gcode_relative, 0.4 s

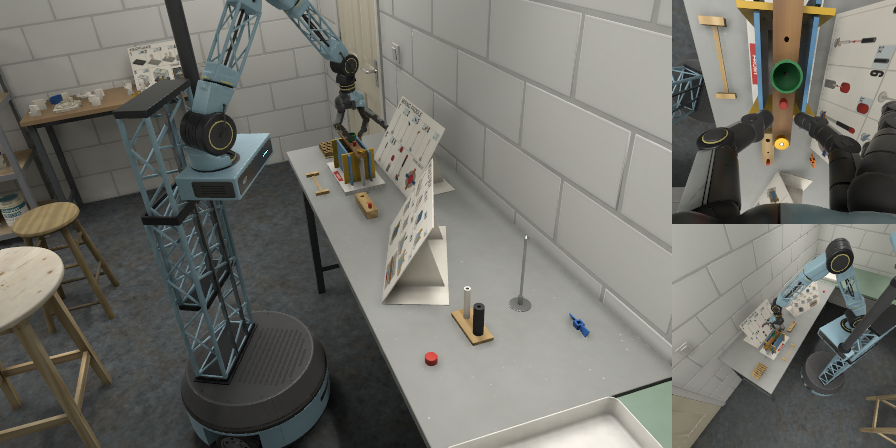R 423 482 216, 3 3 -100, 89 45 4, 28, tips 0 -27 176, 30 124 158, 0 25 178, -30 123 158. Base. Camera 855 -1483 1034, -23 82 -52, 97 21 -11

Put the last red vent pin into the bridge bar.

G91 G1 X24.2 Y-71.8 Z13.1 A-0.5 B0.2 C0.0 S28.0
